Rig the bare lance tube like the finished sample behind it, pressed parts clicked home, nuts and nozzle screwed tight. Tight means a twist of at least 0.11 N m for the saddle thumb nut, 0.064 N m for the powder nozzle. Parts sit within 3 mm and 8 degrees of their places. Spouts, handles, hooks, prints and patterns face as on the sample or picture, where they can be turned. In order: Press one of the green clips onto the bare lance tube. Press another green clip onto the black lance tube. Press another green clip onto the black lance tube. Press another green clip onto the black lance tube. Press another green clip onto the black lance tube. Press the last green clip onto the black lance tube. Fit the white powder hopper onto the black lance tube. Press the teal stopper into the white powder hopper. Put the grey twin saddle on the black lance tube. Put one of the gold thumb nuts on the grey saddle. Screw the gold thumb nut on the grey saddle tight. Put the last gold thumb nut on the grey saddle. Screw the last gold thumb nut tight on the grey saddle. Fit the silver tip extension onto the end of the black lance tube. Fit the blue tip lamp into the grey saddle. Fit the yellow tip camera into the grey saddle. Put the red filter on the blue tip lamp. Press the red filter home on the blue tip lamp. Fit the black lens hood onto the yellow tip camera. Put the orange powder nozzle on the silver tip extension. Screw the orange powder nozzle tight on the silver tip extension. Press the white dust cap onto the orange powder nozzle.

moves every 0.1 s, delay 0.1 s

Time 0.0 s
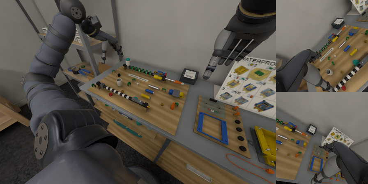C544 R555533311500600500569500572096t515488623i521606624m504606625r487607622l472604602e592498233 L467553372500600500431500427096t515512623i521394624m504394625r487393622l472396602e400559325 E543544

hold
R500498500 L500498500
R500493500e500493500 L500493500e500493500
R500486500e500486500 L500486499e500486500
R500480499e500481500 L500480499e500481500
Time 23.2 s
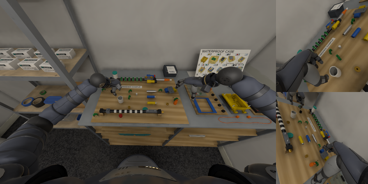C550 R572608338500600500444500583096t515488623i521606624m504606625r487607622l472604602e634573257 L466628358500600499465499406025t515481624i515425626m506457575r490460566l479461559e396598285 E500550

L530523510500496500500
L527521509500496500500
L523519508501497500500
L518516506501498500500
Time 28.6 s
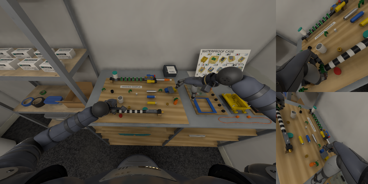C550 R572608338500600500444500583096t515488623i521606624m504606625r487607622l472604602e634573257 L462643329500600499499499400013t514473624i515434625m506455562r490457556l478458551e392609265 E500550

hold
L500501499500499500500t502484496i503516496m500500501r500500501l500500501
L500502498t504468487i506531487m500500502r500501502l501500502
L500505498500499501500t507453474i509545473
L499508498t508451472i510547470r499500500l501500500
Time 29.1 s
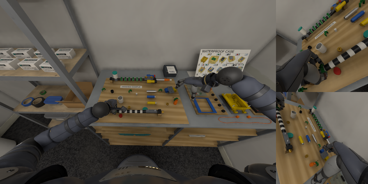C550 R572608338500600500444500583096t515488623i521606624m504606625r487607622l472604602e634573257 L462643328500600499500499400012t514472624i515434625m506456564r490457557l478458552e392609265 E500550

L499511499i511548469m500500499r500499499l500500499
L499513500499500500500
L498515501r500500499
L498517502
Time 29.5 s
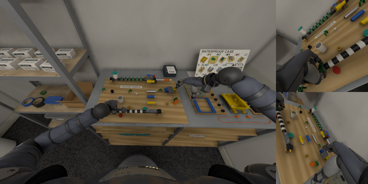C550 R572607339500600500444500583096t515488623i521606624m504606625r487607622l472604602e633573258 L462644329499600500500500400010t514468622i515431624m506455563r490457557l478458551e392610266 E500550

L498518502
L498518502
L498518502
hold
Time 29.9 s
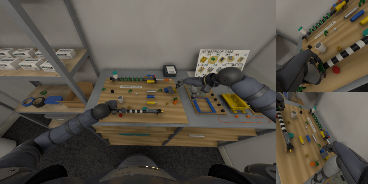C549 R572607339500600500444500583096t515488623i521606624m504606625r487607622l472604602e633573258 L461645329500600501500501400009t514467622i515431624m506456563r490457556l478459551e391610265 E500550

Li511551471m500499500
hold
L498516502t506465483i508541482
L499512501t501487496i502515497m500501500
L499508501t500501500i500499500m500501500
L500506500t500502500i500498500
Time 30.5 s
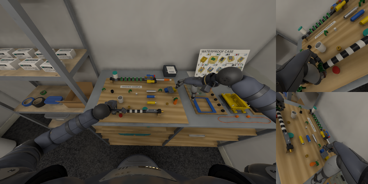C550 R572607339500600500444500583096t515488623i521606624m504606625r487607622l472604602e633573258 L461645329499600501500501400010t514468622i515431624m506455563r490457556l478459551e392610265 E500550

L500502500t500502500i500496500
L500493500t500503500i500496500e499496505
L500487500
L501481502500501500500i500499500
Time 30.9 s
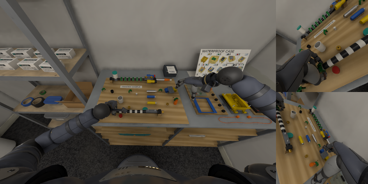C550 R572607338500600500444500583096t515488623i521606624m504606625r487607622l472604602e634573257 L462644328499600499500499400016t514472623i515426624m506456563r490457556l478459551e392609266 E500550

L503477507500504500500t501507501i500501501m500501505r500501504l500501503
L508478519500509500500t501507501m500501507
L513483530500515500500t501507501i500500501m500502507r500503504l501502506
L517490540500520499500m500500506r500501505
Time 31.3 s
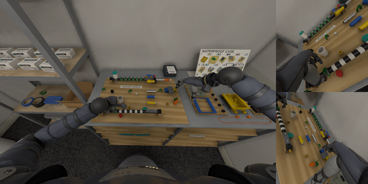C550 R572607338500600500444500583096t515488623i521606624m504606625r487607622l472604602e634573257 L464635333499600499490499400022t514478623i514426625m506457568r490458560l478460554e394606273 E500550

L519497546500522499500m500499504r500501505l500500503
L520501549500522499500m500499503r500500504l500500502
L521504549501522499500l500500502
L521508549501522499500m500500501
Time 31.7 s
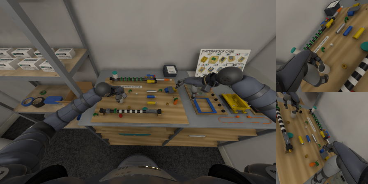C550 R572607338500600500444500583096t515488623i521606624m504606625r487607622l472604602e634573257 L472633350499600498463498407025t514481624i515426625m506456573r490460565l478460558e399603283 E500550

L520510548501522499500m500500501r500500501
L518513545501521499500
L517515541501520499500
L513514530501515500500
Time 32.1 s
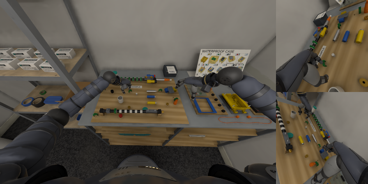C550 R572607338500600500444500583096t515488623i521606624m504606625r487607622l472604602e634573257 L480637371500600499435499424025t515481624i515426625m506457574r490460566l478461559e410598296 E500550

L508511518501510500500
L503507508501505500500
hold
hold
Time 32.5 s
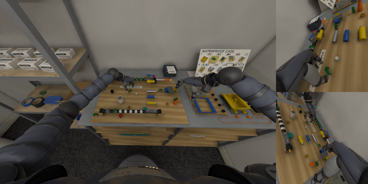C550 R572608338500600500444500583096t515488623i521606624m504606625r487607622l472604602e633573257 L484642380500600500423500436025t515481624i515426625m506457574r490460566l478461559e419596301 E500550

hold
hold
hold
L500503500
L499506500
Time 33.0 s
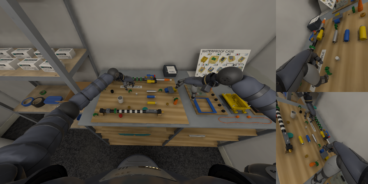C550 R572608338500600500444500583096t515488623i521606624m504606625r487607622l472604602e634573257 L484642380500600500423500436025t515481624i515426625m506457574r490460566l478461559e419596301 E500550

L499510499
L500513500
L500515500
L500514500
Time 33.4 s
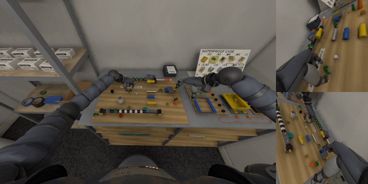C550 R572608338500600500444500583096t515488623i521606624m504606625r487607622l472604602e634573257 L484647380500600500423500436025t515481624i515426625m506457574r490460566l478461559e421598301 E500550

L500511500
L500507500
hold
hold
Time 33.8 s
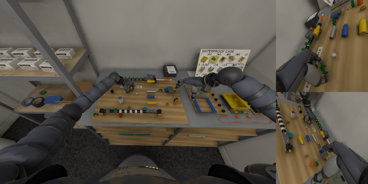C550 R572608338500600500444500583096t515488623i521606624m504606625r487607622l472604602e634573257 L484651380500600500423500436025t515481624i515426625m506457574r490460566l478461559e421599300 E500550

hold
L500500500t500493500i500508500
L500501500t501489501i501511501
Li501511500
Lt500495500i500506500
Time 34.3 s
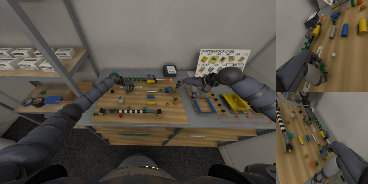C550 R572608338500600500444500583096t515488623i521606624m504606625r487607622l472604602e634573257 L484651380500600500423500436015t515474624i515433626m506457574r490460566l478461559e422599300 E500550

Lt500499499i500504499
Lt501494498i501508498m500500498r500500498l501500499
L500497500t501490497i502513496m500500497r500500497l501500497
L499492499t501489497m500500497
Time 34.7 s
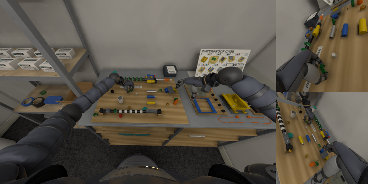C550 R572608338500600500444500583096t515488623i521606624m504606625r487607622l472604602e634573257 L484651380500600500423500436014t515474624i515434626m506457573r490460565l479461559e421599300 E500550

L498483495500498500500t501487497i502513497m500500497r500500497
L497477490500494500500i502512497m500500497r500500497l501500498e483495497
L495475479500489500500m500500497l501499498
L492476469500485500500t501488497m500500497r500500497l500499498
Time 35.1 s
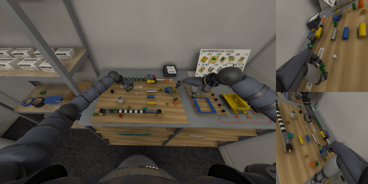C550 R572608338500600500444500583096t515488623i521606624m504606625r487607622l472604602e634573257 L484645378500600500426500433013t515474624i515435626m507456570r490460562l479461556e417598299 E500550

L490481461500482500500m500500497l500500498
L489486457500481500500m500500497r500499497l500500498
L489490454499480500500
L488493454499479500500m500500497r500499498l500499498
